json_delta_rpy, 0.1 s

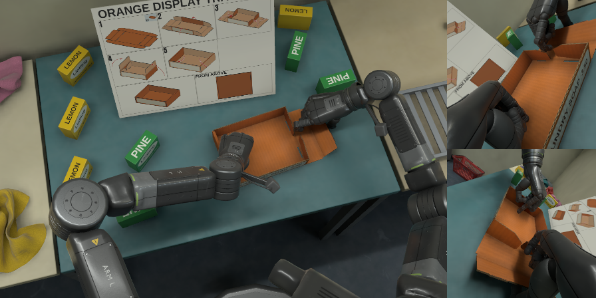R 557 -227 792, 1 20 -98, 3 98 20, 32, tips 16 15 108, 16 79 109, 6 44 74, -10 40 66, -21 39 60. L 514 -36 795, 10 -5 -99, -89 44 -11, 0, tips 21 -44 81, 17 -47 124, 6 -43 74, -10 -40 66, -22 -39 60. Base. Camera 104 102 1939, 36 -8 -93, -20 -98 1

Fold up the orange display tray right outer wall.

{"right": {"position": {"x": -2.1, "y": 8.7, "z": 9.1}, "rotation": {"roll": 0.3, "pitch": 0.3, "yaw": 0.1}}}
